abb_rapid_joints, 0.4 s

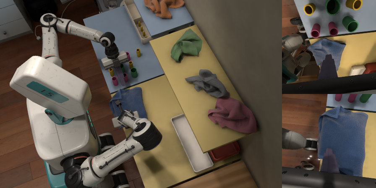R joints 114 -1 -133 120 74 -22 39, 294 69 18, 1 38 -93, 100 -5 -1, 0. L joints 105 83 -114 123 -69 63 -55, 350 242 106, 2 -50 -86, 100 4 0, 0. Torso joints 303. Base. Camera 267 -600 1515, 9 46 -88, 93 -35 -9
T_ROB_R: MoveAbsJ [114.2,-0.7,-133.3,119.6,74.0,-21.7,39.2], vmax, fine, tool0;
T_ROB_R: g_MoveTo 0.0;
T_ROB_L: MoveAbsJ [105.4,83.2,-114.1,123.4,-68.7,62.6,-55.3], vmax, fine, tool0;
T_ROB_L: g_MoveTo 0.0;
Set_torso [302.9];
Set_base [0.0,0.0,0.0];

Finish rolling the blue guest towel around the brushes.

T_ROB_R: MoveAbsJ [113.5,2.3,-134.3,120.9,75.1,-21.5,32.5], vmax, fine, tool0;
T_ROB_L: MoveAbsJ [105.4,83.1,-114.1,123.4,-68.7,62.6,-55.3], vmax, fine, tool0;
Set_base [0.2,0.0,0.0];
